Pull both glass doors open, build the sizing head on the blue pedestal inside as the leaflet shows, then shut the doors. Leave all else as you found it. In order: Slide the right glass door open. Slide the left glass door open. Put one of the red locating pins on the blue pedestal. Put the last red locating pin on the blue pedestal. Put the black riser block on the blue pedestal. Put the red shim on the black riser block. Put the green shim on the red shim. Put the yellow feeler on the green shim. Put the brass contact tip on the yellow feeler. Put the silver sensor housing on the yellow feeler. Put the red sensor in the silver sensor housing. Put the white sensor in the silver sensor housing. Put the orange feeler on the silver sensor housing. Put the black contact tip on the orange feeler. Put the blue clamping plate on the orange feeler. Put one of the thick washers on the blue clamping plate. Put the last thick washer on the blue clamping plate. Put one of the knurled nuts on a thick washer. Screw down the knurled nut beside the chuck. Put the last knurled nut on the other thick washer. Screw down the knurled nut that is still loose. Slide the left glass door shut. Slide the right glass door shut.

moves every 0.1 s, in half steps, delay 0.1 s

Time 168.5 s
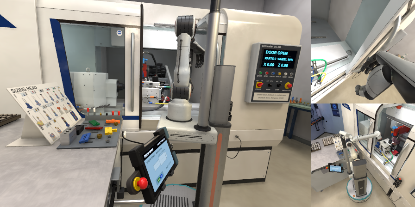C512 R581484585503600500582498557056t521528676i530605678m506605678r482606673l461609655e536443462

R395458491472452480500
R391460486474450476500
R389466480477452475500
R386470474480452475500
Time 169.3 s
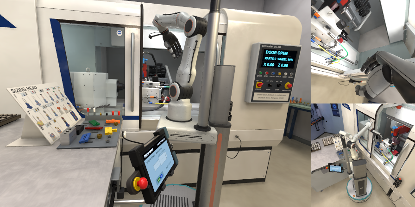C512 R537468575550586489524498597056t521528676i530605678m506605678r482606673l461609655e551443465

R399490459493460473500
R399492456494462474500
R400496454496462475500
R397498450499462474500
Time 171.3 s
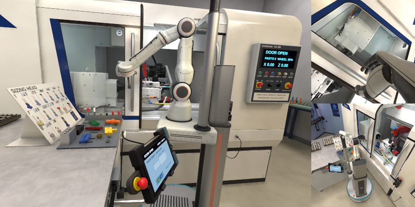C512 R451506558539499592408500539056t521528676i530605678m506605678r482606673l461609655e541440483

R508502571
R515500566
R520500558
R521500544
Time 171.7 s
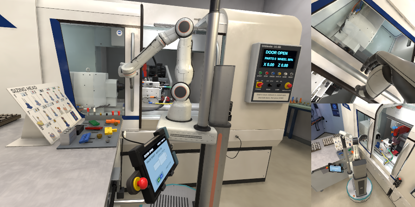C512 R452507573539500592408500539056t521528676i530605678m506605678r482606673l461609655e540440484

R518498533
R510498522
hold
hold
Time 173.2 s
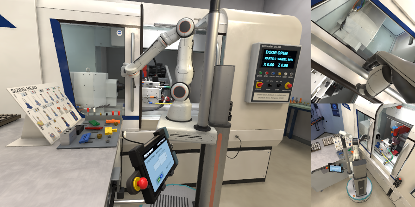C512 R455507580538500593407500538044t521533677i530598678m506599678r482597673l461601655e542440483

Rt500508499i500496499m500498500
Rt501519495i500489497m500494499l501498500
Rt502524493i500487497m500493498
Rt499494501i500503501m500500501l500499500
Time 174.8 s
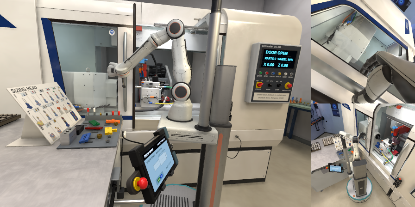C512 R426507576519500598402500519074t519499677i530594678m506595678r482595673l461598655e525442487

R377498489500478500500t505561487
R382498492500476500500
R383498486500476500500t503528490
R391498481500478500500t502512495
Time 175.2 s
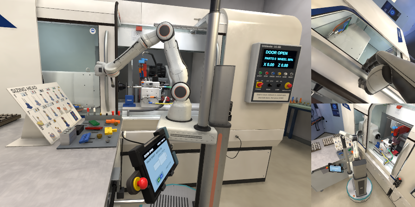C512 R396507572505500600400500505014t522559671i530594678m506595678r482595673l461598655e512445489

R397500483501478503500t501503499l500496500
R400498482501476503500t501497501l500494500
R395498482499476502500t501494502l500495500
R392496480499478502500t500495502l500499500
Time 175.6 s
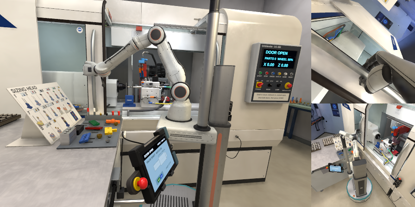C512 R373507570491500600400501491016t523557672i530594678m506595678r482595673l461598655e500450491

R390498479502476501500t500501500
R387498477502476501500t500508499l500501500
R383496479502476501500t500517497
R381496483502478501500t500524497
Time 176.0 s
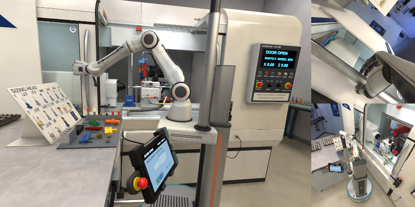C512 R351507566477501597403500477046t522527678i530594678m506595678r482595673l461597655e490457494

R380498484500478500500t500528496
R384498482500478500500t500529496
R385496483502476501500t500527495
R388496482502476501500t500523495
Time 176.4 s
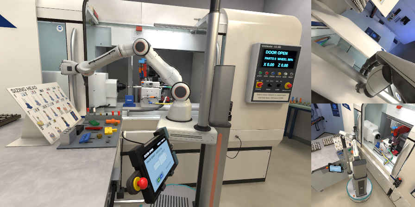C512 R327507563465501594406500465038t522535677i530594678m506595678r482595673l461598655e477468496

R393496482500476500500
R404496482502480501500
R418496483501482503500t500512497
R443496483501486503500t501508498
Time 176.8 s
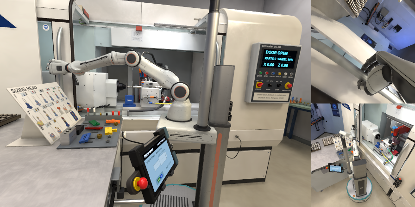C512 R304508561452501588412501452026t521547675i530594678m506595678r482595673l461598655e465486499

R462494485502490501500t501505499
R481494489t501502500
R493494492501496503500t501500500
Rt501499500
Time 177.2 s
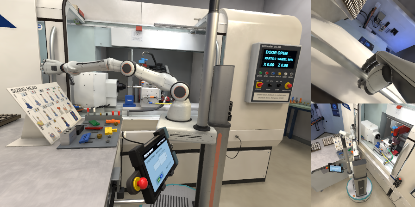C512 R295508559447501585415501447025t521548675i530594678m506595678r482595673l461598655e459498501

Rt500499500
Rt499499500
Rt499492500i500506500m500506500r500506500l500506500
R507496500t499485500i500511500m500510500r500511500l500511500
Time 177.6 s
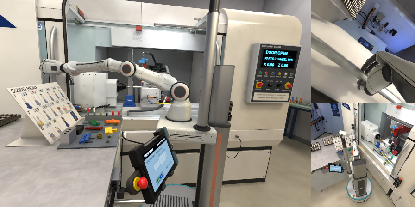C512 R295507558446500584416500446030t522543676i530594678m506595678r482595673l461598655e459499501

Rt499484500
R507498500t500491500
R507498495500500500500
R510498487
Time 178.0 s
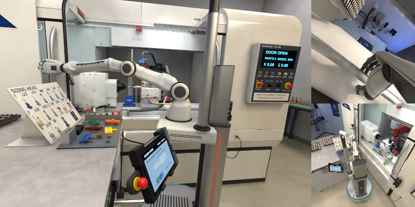C512 R295507558446500584416500446056t521527676i530605678m506604678r482606673l461608655e459498501

R517498470
R521498455
R524496447
R523500451
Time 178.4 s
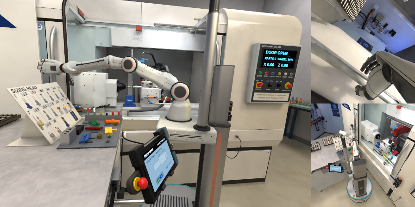C512 R297507552445500584416500445057t521527676i530605678m506605678r482606673l461608655e462491498

R519500458
R517498466
R513498482
hold
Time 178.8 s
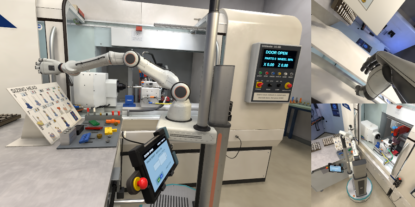C512 R301507542446500584416500446057t521527676i530605678m506605678r482606673l461609655e465483494

hold
hold
hold
hold
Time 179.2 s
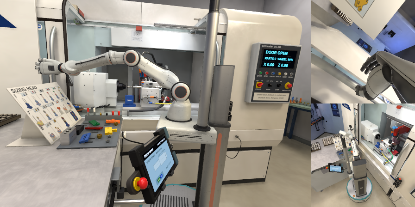C512 R301507542446500584416500446057t521527676i530605678m506605678r482606673l461609655e466483493

R504496500
R506496501
hold
R506498501
hold
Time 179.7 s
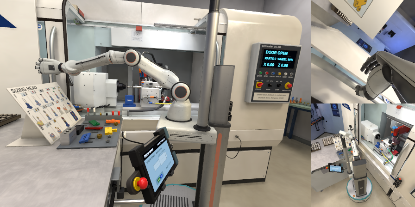C512 R302507542446500584416500446057t521527676i530605678m506605678r482606673l461609655e466482493

hold
E503501
E519505
E548513
E583522
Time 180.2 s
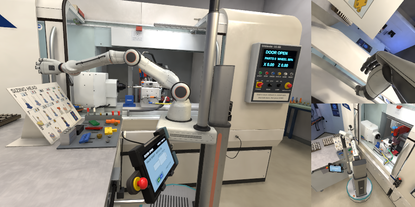C512 R302507542446500584416500446057t521527676i530605678m506605678r482606673l461609655e466482493

E613530
E632535
E639537
E630534
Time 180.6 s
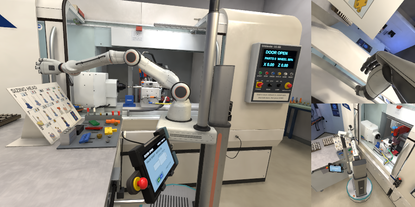C512 R302507542446500584416500446057t521527676i530605678m506605678r482606673l461609655e466482493

R503498501 E607528
E573520
hold
hold
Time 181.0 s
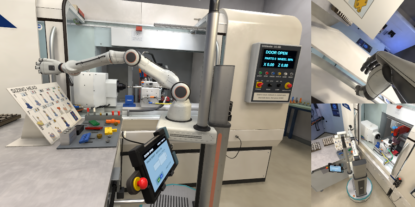C512 R302507542446500584416500446057t521527676i530605678m506605678r482606673l461609655e466482493

hold
hold
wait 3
Rt500500501i500502501m500500499
Rt500491502i499513502m500487492r500492497l500498500
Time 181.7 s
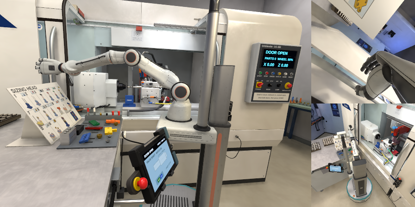C512 R302507542446500584416500446057t521527676i530605678m506605678r482606673l461609655e466482493

Rt500476502i495528501m501464468r501472481l503478495
Rt500469500i493531499m502463447r503452448l508452473
Rt501469497i494527496m505477444r502462438l508453447
Rt500480496i496515496m502495468r502484452l503473444
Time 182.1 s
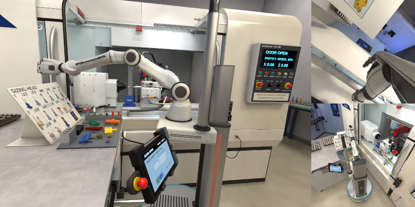C512 R302507542446500584416500446081t521499678i524638679m508565632r484562634l468569637e466482493

Rt500490498m500496488
Rm500498493r501500493l500501484
Ri500501500r501500497l501501493
Rt506506501i507496502m500501496r500502495l501500499
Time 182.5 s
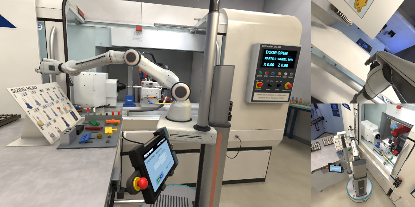C512 R302507542446500584416500446099t521484675i521648676m509561607r486556600l469555588e466482493

Rt506506501i507486504l501499502
Rt506509501i507486504
Rt503514501i506486503
Rt502515500i505486502
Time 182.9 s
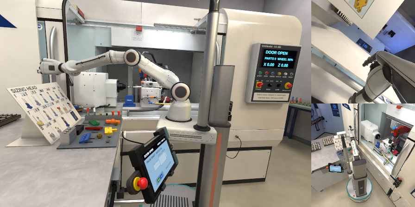C512 R302507542446500584416500446083t528494677i529635680m509562605r486558595l470554588e466482493

Rt501512500i504485502
Ri502486501
Ri500486500
Ri498486500
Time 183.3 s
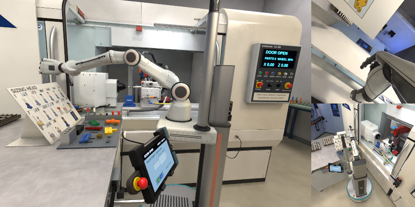C512 R302507542446500584416500446060t529508677i534616682m509562605r486558595l470554588e466482493

Ri498486499
Ri498486498
Ri499486498
Ri499486497
